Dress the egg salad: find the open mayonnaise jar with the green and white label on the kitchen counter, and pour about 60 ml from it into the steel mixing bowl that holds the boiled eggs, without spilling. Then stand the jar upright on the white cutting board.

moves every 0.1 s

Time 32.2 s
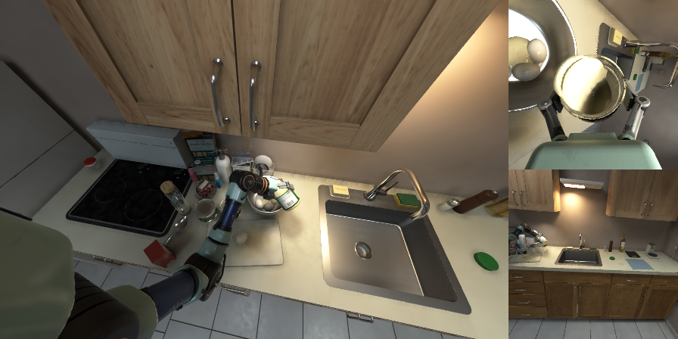C552 R532662343572567519567426505083e462645265

hold
hold
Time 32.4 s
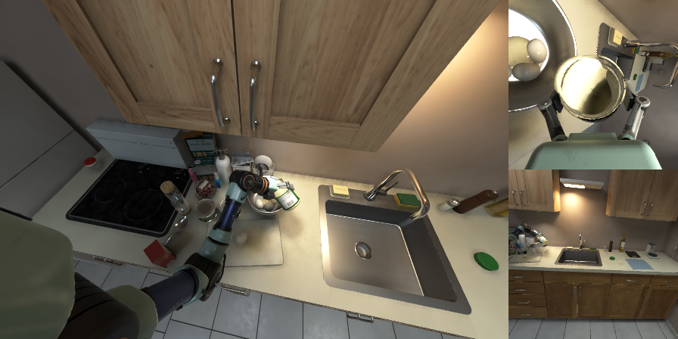C552 R532662343572567519567426505083e462645265

hold
hold
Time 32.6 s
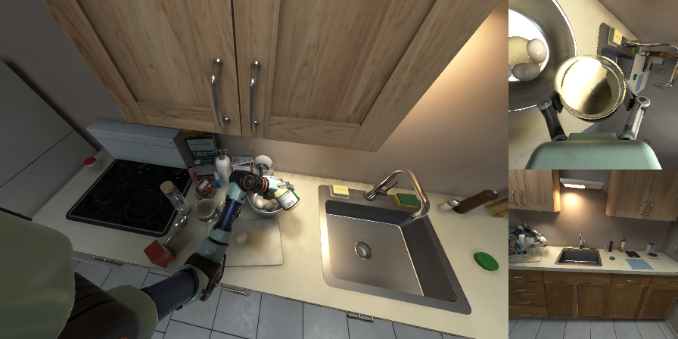C552 R532662343572567519567426505083e462645265

hold
hold
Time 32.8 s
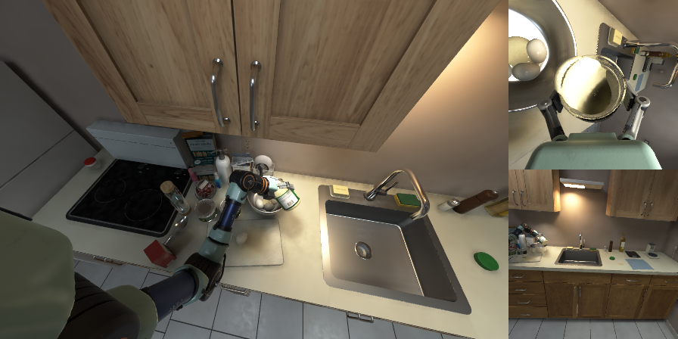C552 R532662343572567519567426505083e462645265

hold
hold
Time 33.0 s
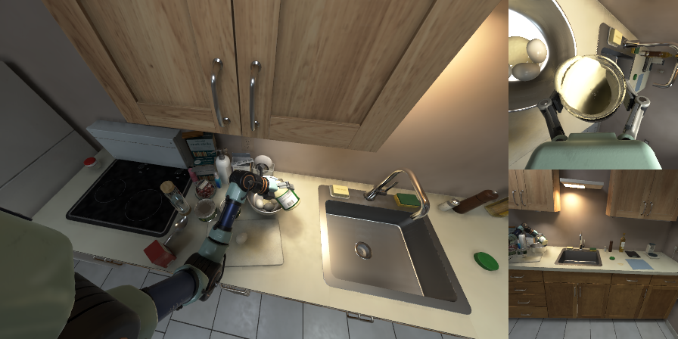C552 R532662343572567519567426505083e462645265

hold
hold
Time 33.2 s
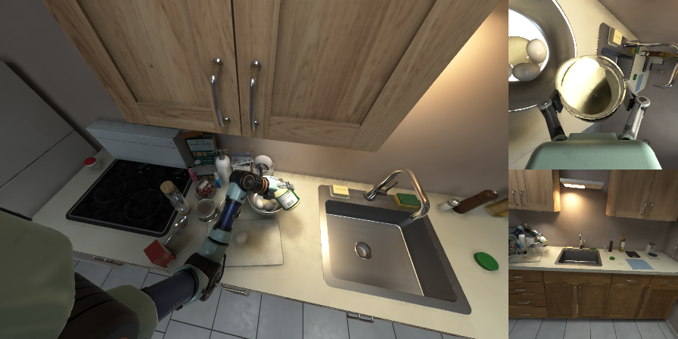C552 R532662343572567519567426505083e462645265

hold
hold
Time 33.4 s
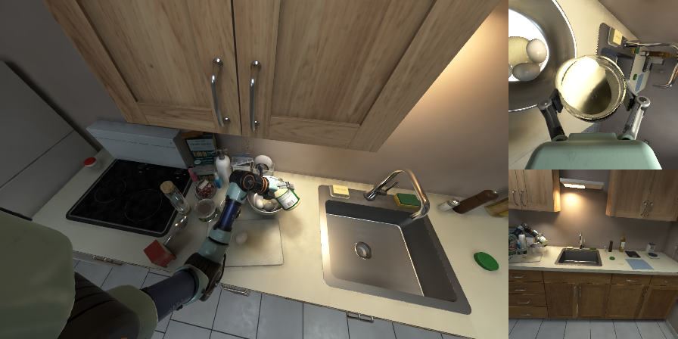C552 R532662343572567519567426505083e462645265

hold
hold
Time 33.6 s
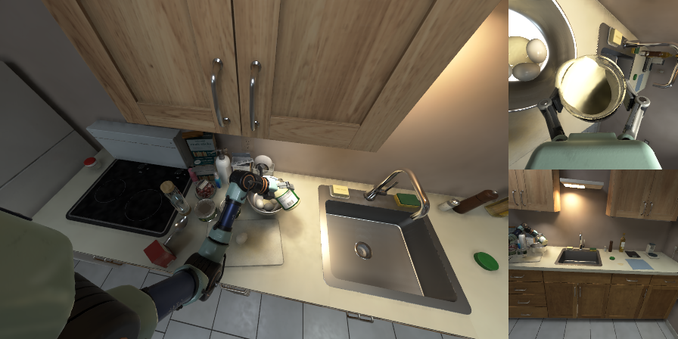C552 R532662343572567519567426505083e462645265

hold
hold
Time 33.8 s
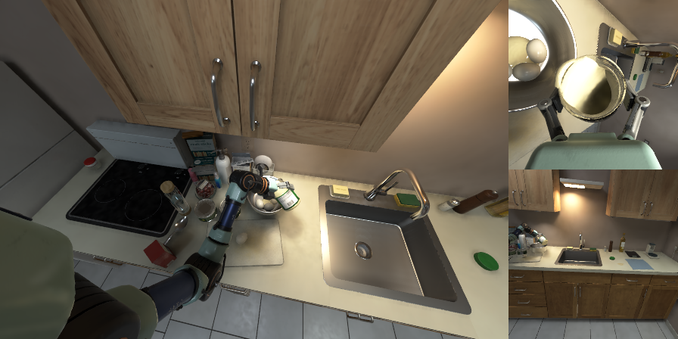C552 R532662343572567519567426505083e462645265

hold
hold
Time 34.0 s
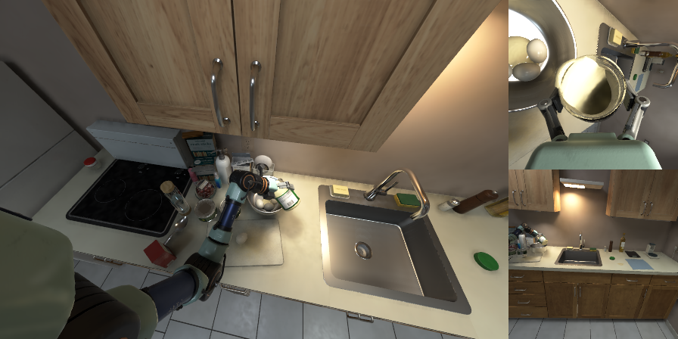C552 R532662343572567519567426505083e462645265

hold
hold
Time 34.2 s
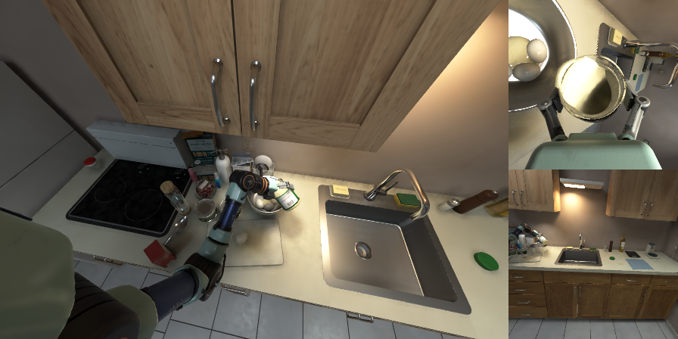C552 R532662343572567519567426505083e462645265

hold
R500498501501500501500
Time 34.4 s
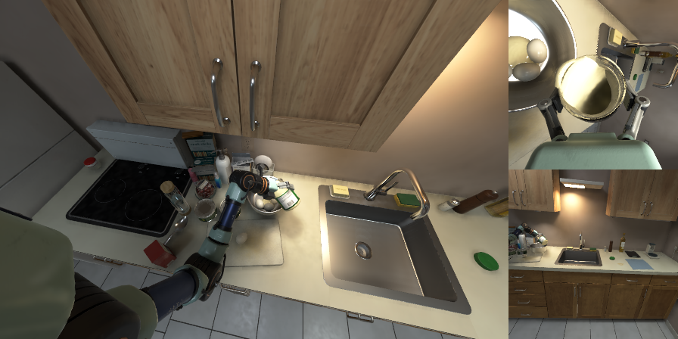C552 R532662343572567519567426505083e462645265

R500497501503500503500
R500496501506500506500
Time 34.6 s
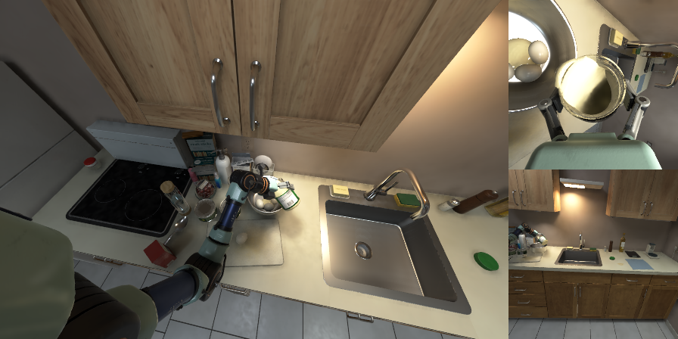C552 R532661344570568520569428503083e462645265

R499496500508500508500
R498495501510500510500
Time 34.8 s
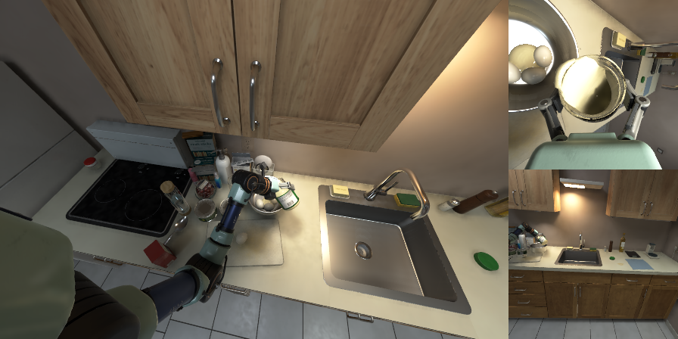C552 R532661344566571525574432499083e462645264

R498495502512500512500
R498495503513501513500
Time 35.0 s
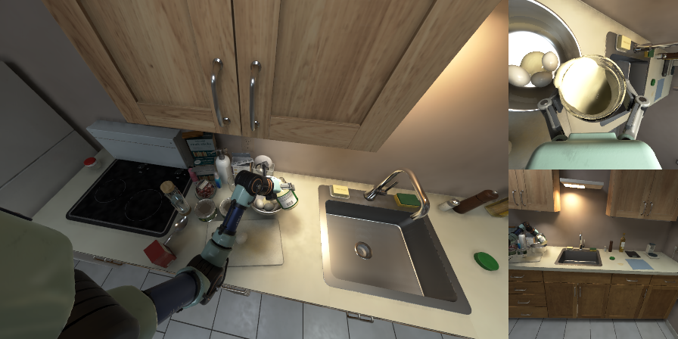C552 R531660344559574532580440493083e463645263

R497496503513501513500
R496497503512500512500
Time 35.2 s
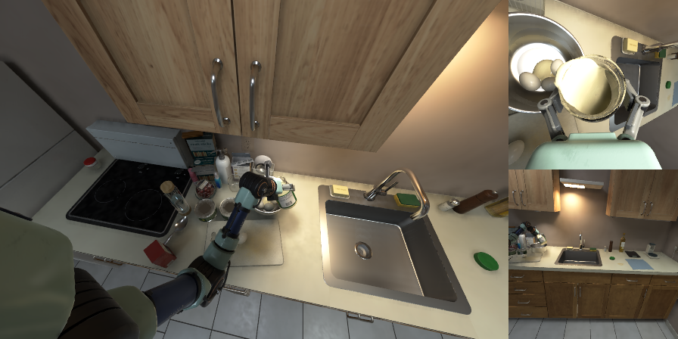C552 R531659345552576539585449487083e464645262

R496498503512500513500
R495499500513500513500
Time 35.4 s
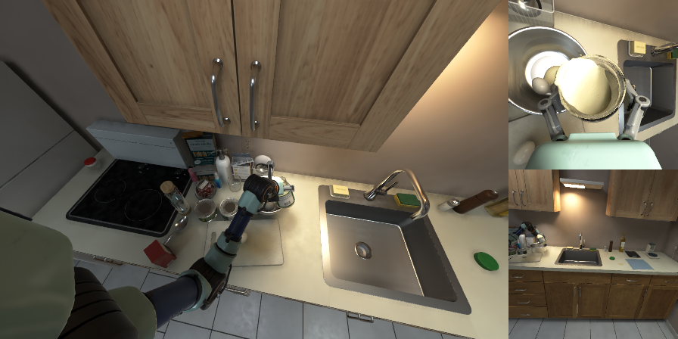C552 R530659345544577546590460482083e465645261

R493499495513500512500
R489501486512500512500
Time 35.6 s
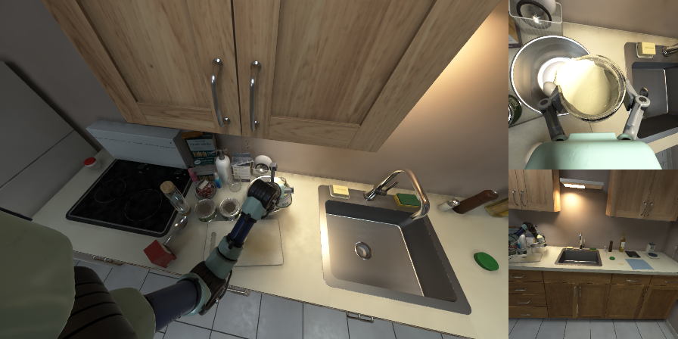C552 R528659344536576554593470479083e465646258

R485502477512500513500
R481503467513499513500
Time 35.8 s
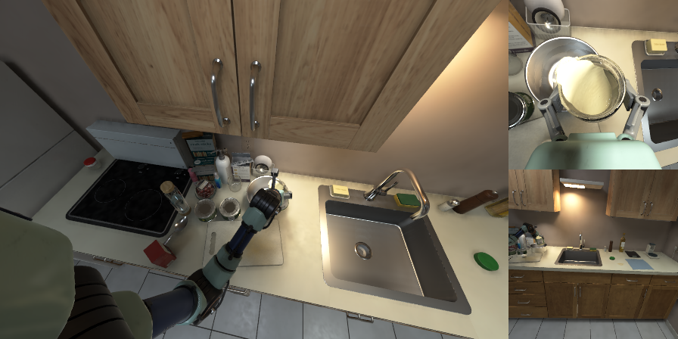C552 R525660340529574561596482477083e462648252

R479504461512499512500
R479506455508500509500
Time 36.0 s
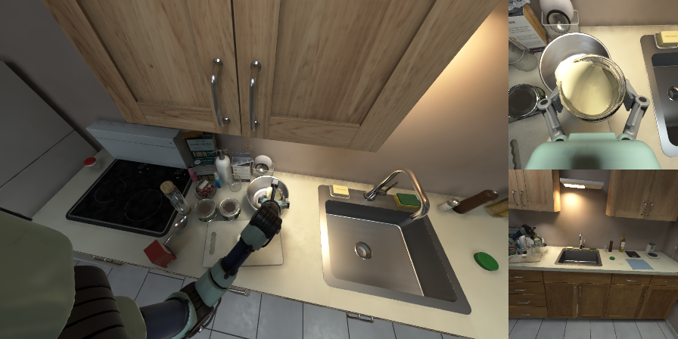C552 R521661331521570568597493476083e455649244

R481509453505500505500
R482519453
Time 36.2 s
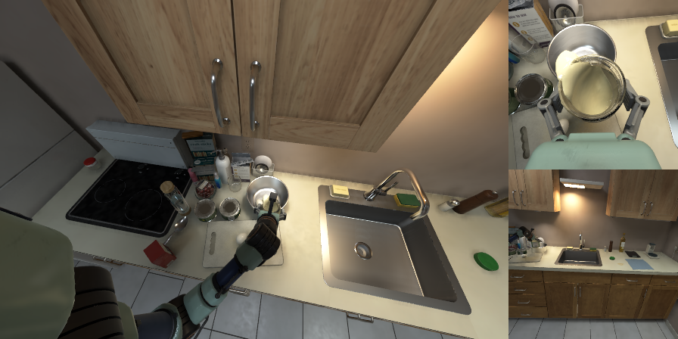C552 R516663321518568571597499476083e447649237

R486528459
R489534467
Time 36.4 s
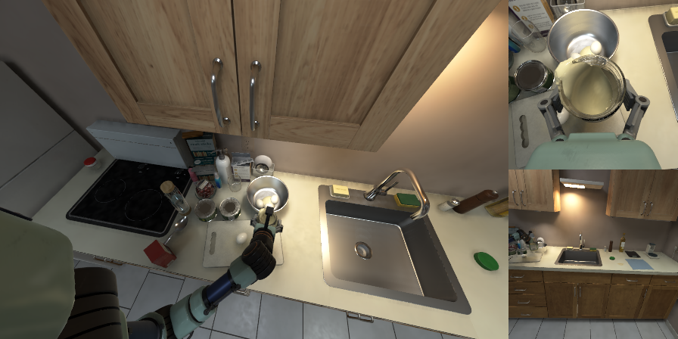C552 R513669312518567572597499476083e439648232

R491536474499499501500
R495532486
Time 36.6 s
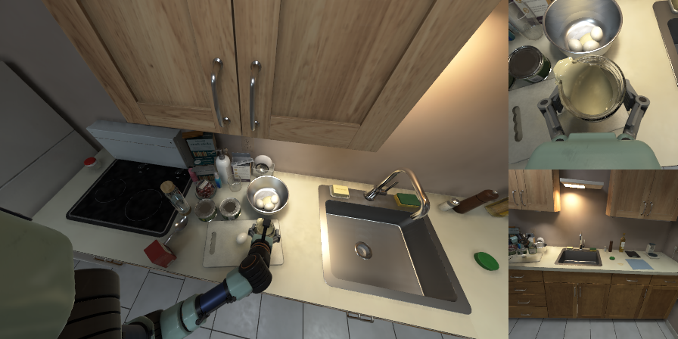C552 R511677306518567572597499477083e433647231

R498527493500500500500
R499519498
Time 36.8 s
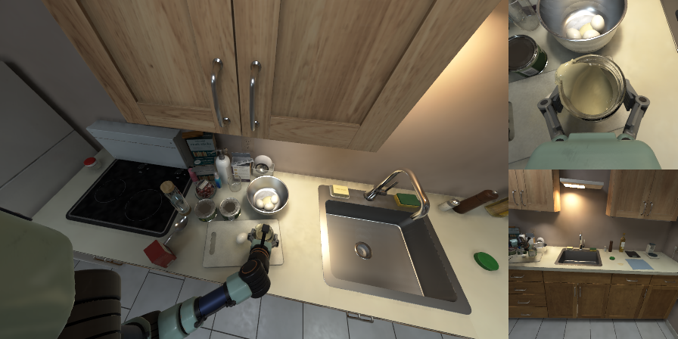C552 R511683305518567572597499477083e431646231

R499513499
R500506500
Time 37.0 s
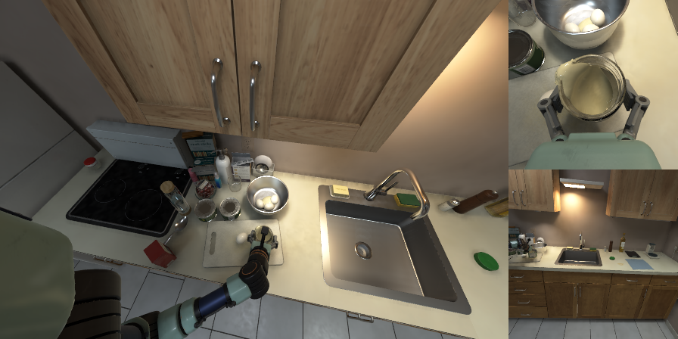C552 R510687305518567572597499477083e431646230

hold
hold
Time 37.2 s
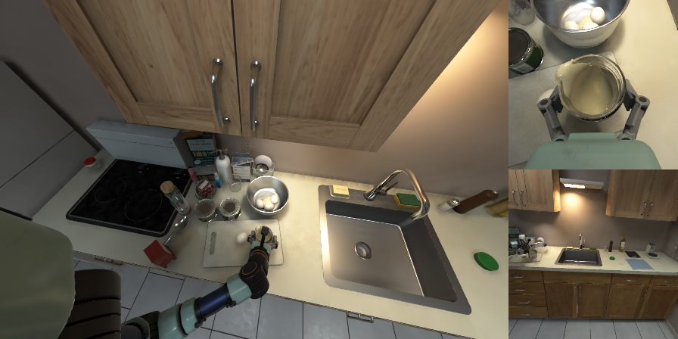C552 R510687305518567572597499477083e431646230

hold
R500498500500500501500
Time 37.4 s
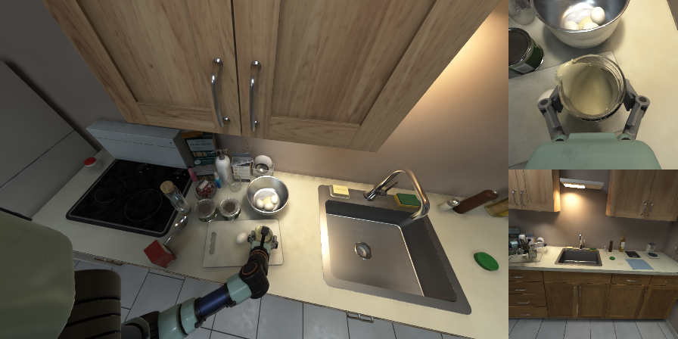C552 R510687305518567572597499477083e431646230

hold
R500500500
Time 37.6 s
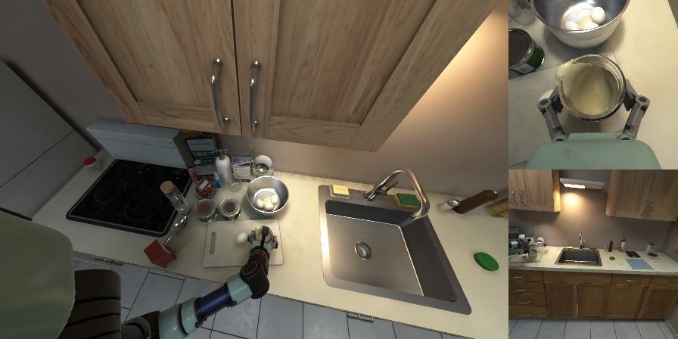C552 R510687305517568572597500477083e431646231

R500502499
R500502499
